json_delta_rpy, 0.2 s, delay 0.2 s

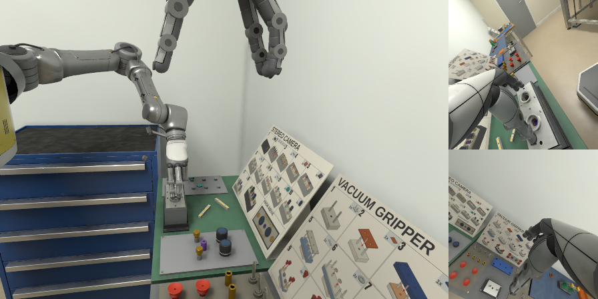R 569 -336 499, 0 0 -100, 100 0 0, 104, tips 9 -10 133, 25 112 135, 7 113 135, -11 113 131. L 525 160 97, 2 -1 -100, -6 100 -2, 104, tips 9 10 133, 26 -112 135, 7 -113 135, -11 -43 71. Base. Camera 516 -672 509, 19 93 -32, 98 -19 4

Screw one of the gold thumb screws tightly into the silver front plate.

{"left": {"position": {"x": 5.0, "y": -18.3, "z": 6.0}, "rotation": {"roll": 0.0, "pitch": 0.0, "yaw": 6.0}, "grip": 0.78, "thumb": {"thumb_x": 1.5, "thumb_y": -6.8, "thumb_z": 0.3}, "index": {"index_x": -0.2, "index_y": 5.8, "index_z": 0.6}, "middle": {"middle_x": 0.0, "middle_y": 7.6, "middle_z": 0.0}}}
